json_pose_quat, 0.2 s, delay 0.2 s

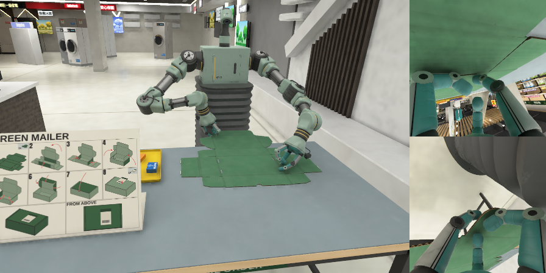R 281 -96 -17, 1 37 -93, 0 93 37, 9, tips 0 0 147, 17 9 109, -16 9 108. L 722 108 14, 32 -58 -75, 79 60 -13, 12, tips 0 -4 144, 16 -9 108, -17 -10 108. Base. Camera 1609 -357 553, -91 14 -39, 15 99 2
{"right": {"position": [0.281, -0.096, -0.017], "rotation": [0.007, -0.001, 0.982, 0.189], "gripper": 0.009, "thumb": [0.000, 0.000, 0.147], "index": [0.017, 0.009, 0.109], "middle": [-0.016, 0.009, 0.108]}, "left": {"position": [0.722, 0.108, 0.014], "rotation": [0.287, 0.395, 0.847, -0.209], "gripper": 0.012, "thumb": [0.000, -0.004, 0.144], "index": [0.016, -0.009, 0.108], "middle": [-0.017, -0.010, 0.108]}, "base": [0.000, 0.000, 0.000]}

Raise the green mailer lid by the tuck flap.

{"right": {"position": [0.281, -0.096, -0.004], "rotation": [0.007, 0.000, 0.982, 0.189], "middle": [-0.016, 0.010, 0.108]}, "left": {"position": [0.719, 0.108, 0.004], "rotation": [0.280, 0.396, 0.850, -0.207], "gripper": 0.017, "thumb": [0.000, 0.012, 0.152], "index": [0.017, -0.009, 0.109]}}
